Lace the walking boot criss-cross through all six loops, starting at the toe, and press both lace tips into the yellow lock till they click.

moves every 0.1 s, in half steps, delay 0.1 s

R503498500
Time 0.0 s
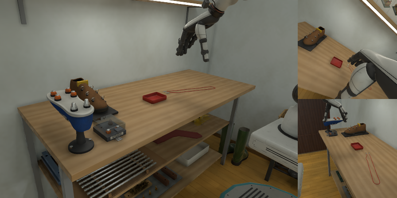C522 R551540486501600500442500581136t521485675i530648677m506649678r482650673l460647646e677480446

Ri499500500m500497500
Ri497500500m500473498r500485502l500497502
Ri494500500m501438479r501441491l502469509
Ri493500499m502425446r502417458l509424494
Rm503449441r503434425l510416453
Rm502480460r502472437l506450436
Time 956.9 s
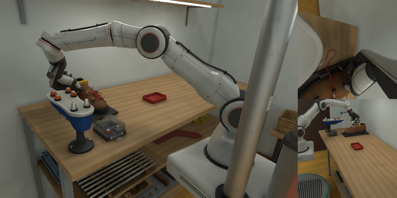C522 R415593487556570544417544535000t525557655i527573657m509562590r486559581l469559573e507520422

R500482494m500500504r500500503l501499503
R500486497m500500504r500500503l501498503
Rr500500502
R503496500m500500502l500499502
Rr500500501
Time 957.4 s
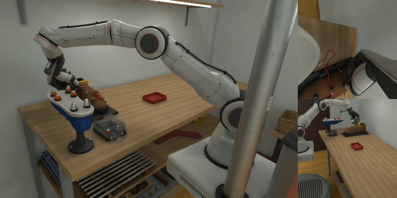C522 R415590486556570544417544535000t525557655i526574657m510563595r486559585l470557577e506520422

hold
hold
R504488499497498506500
R504478499492496510500
R507462502486494518500
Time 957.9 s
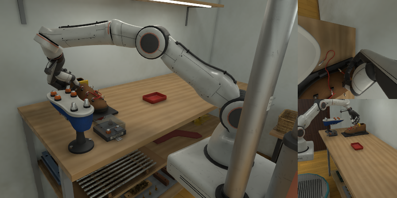C522 R415588486554572543416543534000t525557655i526574657m510562596r486559586l469557578e509517422

R508452500482490525500
R517442498477486529500i501496498
R527440497476484530500t500503498m499500499r499500499l501501499
R543442494474484531500t500504498i501495497m499500498r499500498l501501498
R557442491472484531500m500501497r500501497l500501497
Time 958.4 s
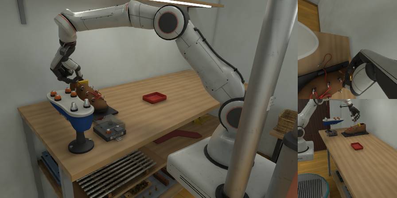C522 R418576485531589533405527516000t525557655i527574657m509562595r486559585l470557577e528498423

R567448490472482528500i501495497m500501497r500501497l500501497
R571456489472482526500t500505498m500501497r500501497
R577466487475482520500m500501497r500501497l500501498
R580478487478484515500
R583490487483484508500
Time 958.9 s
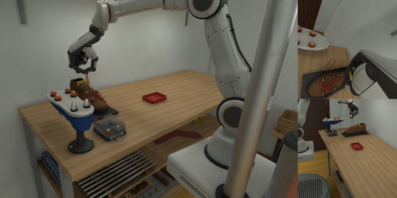C522 R434565481505599515400506496000t525557655i527574657m509564590r486560580l469559573e551486420

R583498487484484503500m500500499
R583502487486486502500r499501499
R580506487486486502500
R576514488489484499500
R567526490493484498500
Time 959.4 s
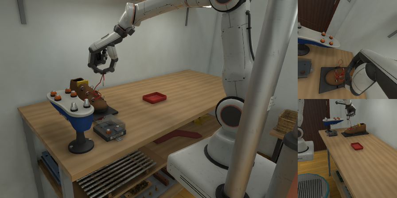C522 R455566477498600504402499481000t525557655i527574657m509564589r485561580l468559573e563482416

R563538492494484497500
R558544493497484497500
R556546493497484497500
R556546493497484497500
R551544494500486497500t500504498
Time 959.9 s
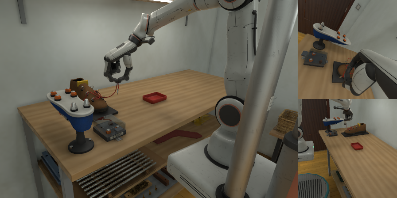C522 R471577475498600501406499467000t525557655i527574657m509564589r485561580l468559573e567482415

R543542494500488497500
R533540495499490499500
R526540496499490499500
R521536497t499502499i500497498m500499502r500499502l501499501
R519536497500494497500m500499504r500499503l501499503
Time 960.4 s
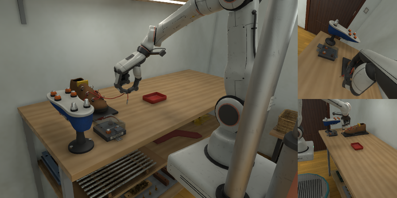C522 R481588474499600501410499457000t526557655i527574657m509564589r485561580l468559573e567482416

R519536494499494499500m500499505r500499504l501499504
R517534495500494500500m500499504r500499503l501499503
R514532498m500500503r500499502
R511530501500496500500m500500502
R507526502r500500501l501500501
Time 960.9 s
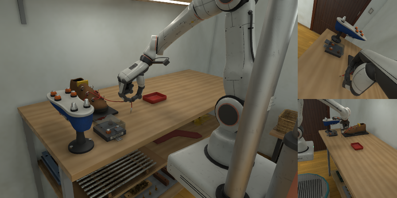C522 R485598473499600501412500453000t525557655i526574657m509562595r486559585l469557577e565483420

R504524504
R498522507
R497522511
R494524514
R494522517m500500501
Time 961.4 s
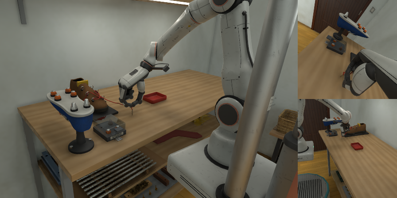C522 R485605475499600500412500452000t525557655i526574657m509562596r486559586l470557578e562485425

R492520515
R492520515
R492520515
R494518517
R495516515
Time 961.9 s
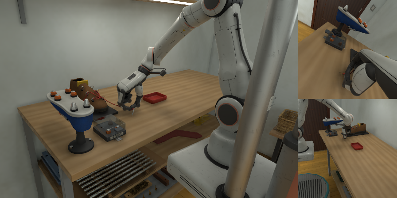C522 R482611479500600500412500452000t525557655i526574657m509562596r486559586l470557578e557487431

R494514514
R494510511
R495508510
R497504508
R500504506
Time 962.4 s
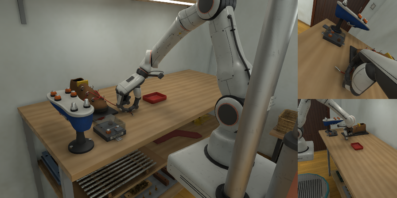C522 R480614483499600500412499452000t525557655i527574657m509562596r486559586l470557578e555489434

Ri501496498
Rt500503499m500500499r500500499l500500499
Ri501495498m500501498r500500498l500500498
Rt500504498m500501497r500501497l500501497
Ri501494497m500501496r500501497
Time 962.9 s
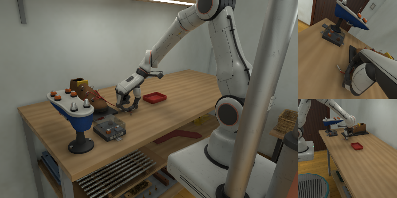C522 R480614483499600500412499452000t526557654i527574657m510563595r486559584l469557576e555489434

Rm500501496r500501497l501501498
Rr500501497l501501498
Rm500500498l500501498
hold
hold
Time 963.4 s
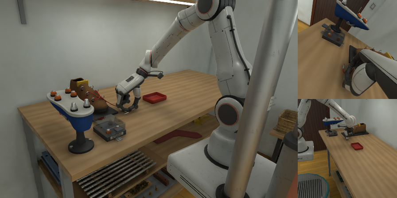C522 R480614483499600500412499452000t526557654i527574657m510564590r486561580l469559573e555489434

hold
hold
hold
hold
hold
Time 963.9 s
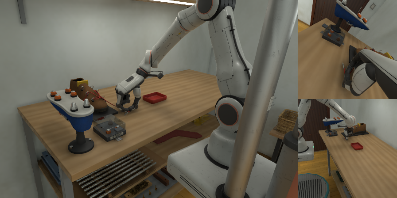C522 R480614483499600500412499452000t526557654i527574657m510564590r486561580l469559572e555489434

hold
hold
hold
hold
hold
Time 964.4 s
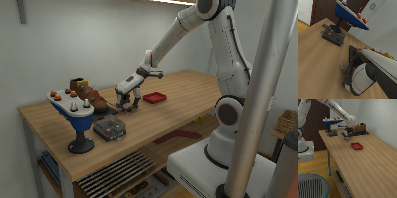C522 R480614483499600500412499452000t526557654i527574657m510564590r486561580l469559572e555489434

hold
hold
hold
hold
hold
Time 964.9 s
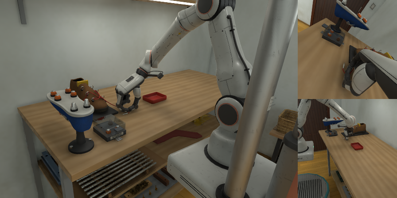C522 R480614483499600500412499452000t526557654i527574657m510564590r486561580l469559572e555489434

hold
hold
hold
hold
hold
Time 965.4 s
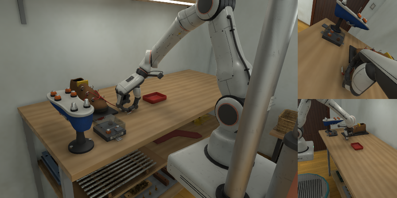C522 R480614483499600500412499452000t526557654i527574657m510564590r486561580l469559572e555489434

hold
hold
hold
hold
hold
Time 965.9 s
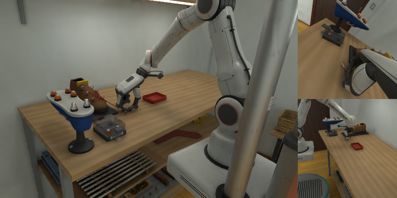C522 R480614483499600500412499452000t526557654i527574657m510564590r486561580l469559572e555489434

hold
hold
hold
hold
hold
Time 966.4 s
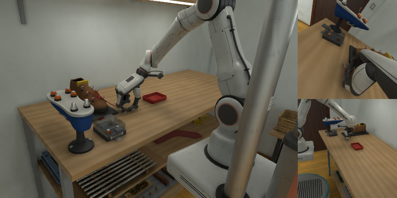C522 R480614483499600500412499452000t526557654i527574657m510564590r486561580l469559572e555489434

hold
hold
hold
hold
hold
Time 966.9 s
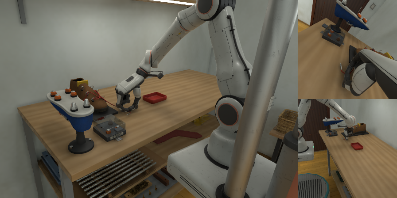C522 R480614483499600500412499452000t526557654i527574657m510564590r486561580l469559572e555489434

hold
hold
hold
hold
hold
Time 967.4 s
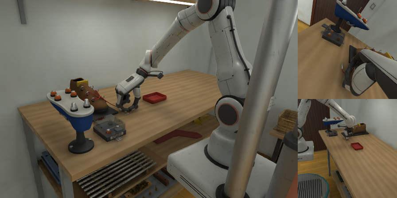C522 R480614483499600500412499452000t526557654i527574657m510564590r486561580l469559572e555489434

hold
hold
hold
hold
hold
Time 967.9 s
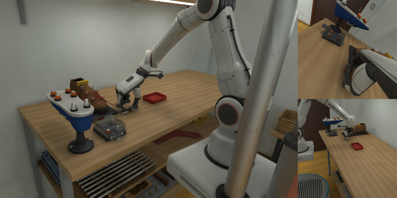C522 R480614483499600500412499452000t526557654i527574657m510564590r486561580l469559572e555489434

hold
hold
hold
hold
hold
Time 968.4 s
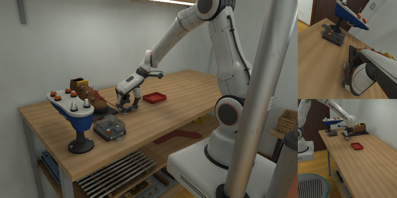C522 R480614483499600500412499452000t526557654i527574657m510564590r486561580l469559572e555489434

hold
hold
hold
hold
hold
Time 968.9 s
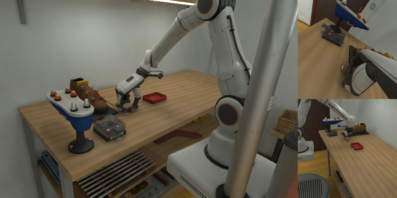C522 R480614483499600500412499452000t526557654i527574657m510564590r486561580l469559572e555489434

hold
hold
hold
hold
hold
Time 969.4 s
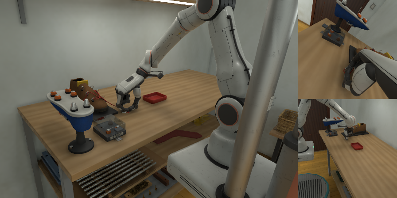C522 R480614483499600500412499452000t526557654i527574657m510564590r486561580l469559572e555489434

hold
Rt499503499i500497498m500500501r500500501l501499501
Rt499498500i500503499m499499507r500500505l501499502
Rt499493500i499509500m499498513r500497511l502496508
Rt499492500i499510500m500499508r500498507l501498507
Ri498509501m500500503
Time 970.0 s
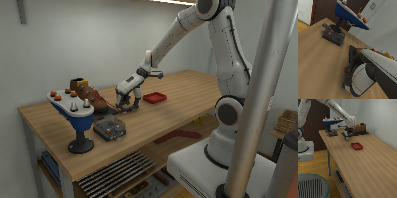C522 R480615483499600500412499452000t524551654i526580656m509562601r486558589l470556579e555489435

Rt500498500i499506501m500500503r500500503l500500502
Rt500499501i499505502m500500503l501499504
Rm500500503r500500503l500500503
Rm500500503r500499502l500500502
Rr500499502l500500501
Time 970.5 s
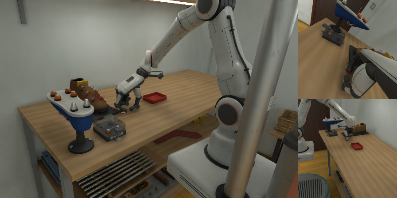C522 R480615483499600500412499452002t524549655i525585656m509561604r486558593l469556584e555489434

Ri499503502
Rt500502499i500499500m500500499r500500499l501500500
Rt500504498i500497499m500500496r500500496l501501496
Rm500499495r500500496
R501500501t500498501i500500501m500500499r500500499l501500500
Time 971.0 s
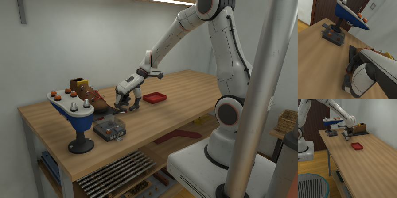C522 R480615483499600500412499452000t524553653i526583655m509561602r486557590l470556581e555490435

R503500503m500500503r500500503l500500503
R505500506i499502502
R508500506i499502502m499501503l500500502
R509500510
R511502512
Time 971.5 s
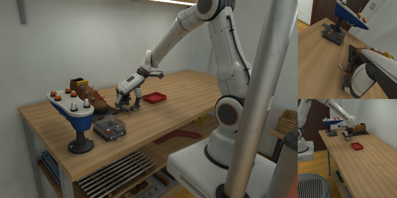C522 R481614485499600500412499452002t524549655i525585656m509562605r486557593l470556584e555490435

R511502512
R511502512
R511502512i500499501
R511502512
R511502512
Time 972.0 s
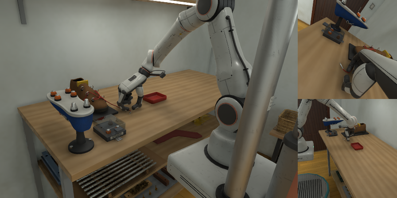C522 R483614488499600500412499452003t524549655i525585657m509562605r486557593l470556585e556490437

R511502512
R508502509
R505502506
hold
hold
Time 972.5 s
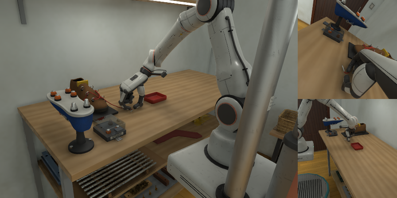C522 R484614490499600500412499452002t524549655i525584657m509562605r486557593l470556585e556491438

Ri499499501
hold
hold
hold
hold
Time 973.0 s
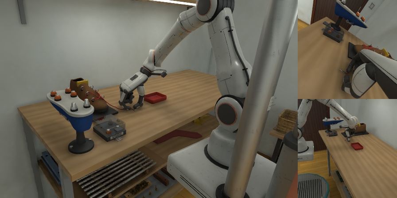C522 R484614490499600500412499452002t524549655i525584657m509562605r486557593l470556585e556491438

hold
hold
hold
hold
hold
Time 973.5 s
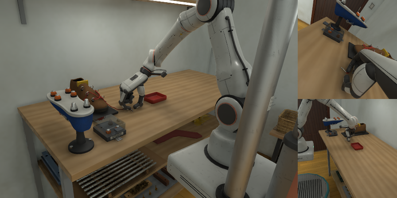C522 R484614490499600500412499452002t524549655i525584657m509562605r486557593l470556585e556491438

hold
hold
hold
Ri499500500
Ri501500500
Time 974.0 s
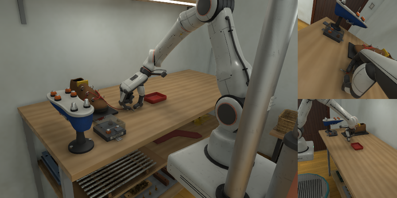C522 R484614490499600500412499452002t524549655i525584657m509562605r486557593l470556585e556491438

Ri499500500
Ri499500500
Ri499500500
hold
hold
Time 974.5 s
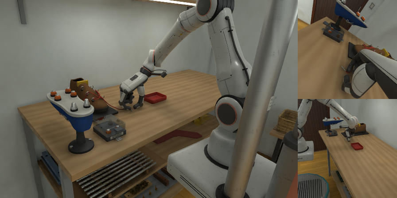C522 R484614490499600500412499452002t524549655i525584656m509562605r486557593l470556585e556491438

hold
hold
hold
Ri499500501
hold
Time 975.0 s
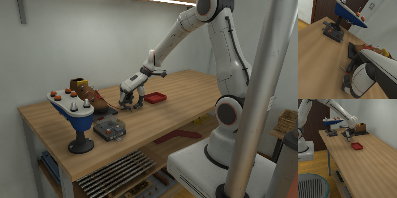C522 R484614490499600500412499452002t524549655i525584656m509562605r486557593l470556585e556491438

hold
hold
R503500497501504499500t500499500i499502501
R502500496501508499500
R500498492501516499500
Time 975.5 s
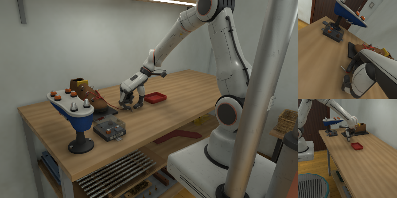C522 R484614490500600500411500455003t524548655i525584656m509562605r486557593l470556585e556490437

R498498489501522499500i499502501
R498498486500526500500i499502501
R498498489500526500500
R499500490501520501500
R499502493501514501500
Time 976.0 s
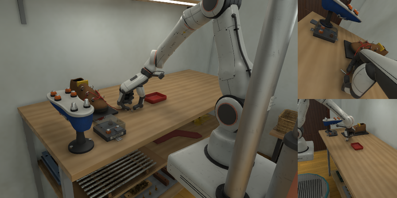C522 R483614487500600500403501476004t524548655i525585657m509562605r486557593l470556585e559487431

R502504496501508499500
Ri499502501
R501504499501500501500i500502501
hold
hold
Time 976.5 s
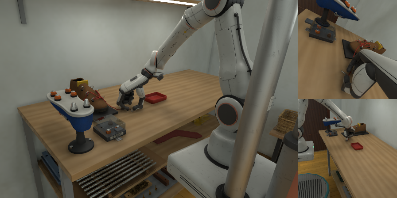C522 R483615487500600501402500480004t524548655i526585656m508562605r486557593l470556585e559486430

R501500499i499503502
R501498499t500503500i500499501
R501498499t500505500i500496501
R501498499i500495500
Rt500504500i500495500
Rt500503500i500495500
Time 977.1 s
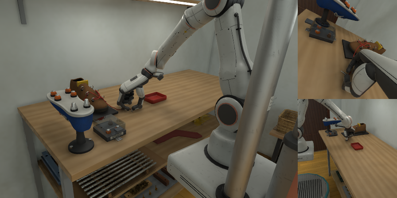C522 R483614487500600501402500480000t524553655i526581657m508562605r486557593l470556585e560486429

Rt500503500i500495500
Rt500503500i501495500
Rt500504500i501495500
Rt500504500i501495499
Rt500505500i500495499
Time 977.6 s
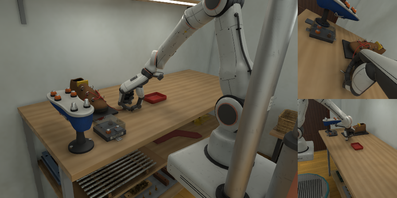C522 R483614487500600501402500479000t524557655i527576657m509562605r486557593l470556585e560486429

R501498499t500501499i500499499
R501486499t500503498i500497498m500500499l500500499
R501472499t501505497i501495497m500500496r500500496l500500496
R500462500m500500495l501500496
R500466500m500500495r500500496l501501496
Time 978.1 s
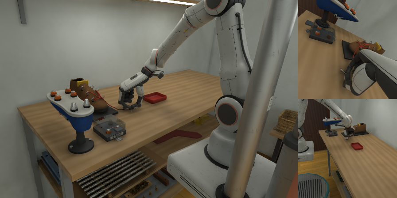C522 R483610487500600501402500479000t524558655i527575657m509562602r486557591l470556582e561485427

R501480499m500500496r500500496l501501496
Rm500500496r499500496
Rm500500496r499501496l500501497
Rm500500496r500501497l500501497
Rm500501496r500501497
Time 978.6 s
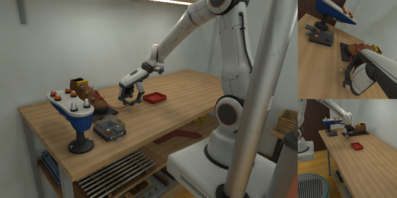C522 R483607487500600501402500479000t524558655i527575657m509562595r486557585l470558576e562485426

Rr500502498l500501498
Rm500501498
R499498499r499502499
hold
R501498499
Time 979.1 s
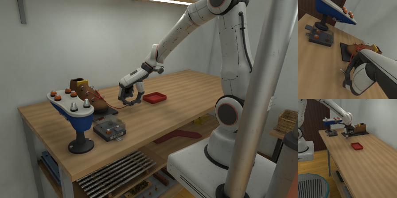C522 R483607487500600501402500479000t524558655i527575657m509563591r485560582l469559574e562485426

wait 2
R496494504500502500500
R488488511
R479478519500504500500
R472472526500508500500
R462470529500508500500
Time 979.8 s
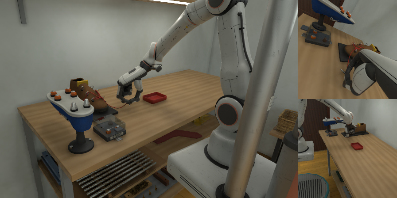C522 R479604490500600501402501482000t524558655i527575657m509563591r485560582l469559574e560485427

R453468535500510500500
R444470537500510500500
R440472535501510501500
R439474528504510502500
R440472520506510503500
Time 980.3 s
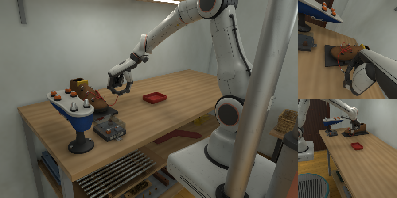C522 R465596500502600500400502491000t524558655i527575657m509563591r485560582l469559574e553489433

R440472506507510502500
R441472494510510502500
R441474483513510502500
R446476479514510504500
R452478474514510504500
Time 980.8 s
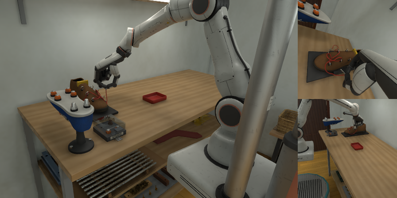C522 R448590500502600507400502501000t524558655i527575657m509563591r485560582l469559574e549490430

R456480470514508501500
R462484470514506504500
R466486474512504508500
R470490482509500510500
R468494489508498512500
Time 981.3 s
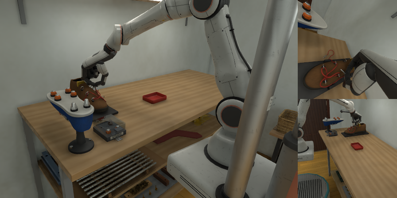C522 R436586494500598519400498507000t524558655i527575657m509563591r485560582l469559574e548488424

R473496497506496513500
R479496503506496513500
R484494509508500515500
R488494511509502516500
R492494510509502513500
